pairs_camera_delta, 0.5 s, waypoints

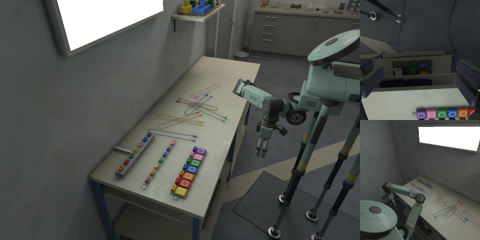R 403 138 1186, 1 82 57, -44 52 -73, 120. Base. Camera 1810, -1 -82 -57

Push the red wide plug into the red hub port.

position x=+0 y=+0 z=+0 grip=+1 | base forward=+118 left=+68 turn_left=-9.2
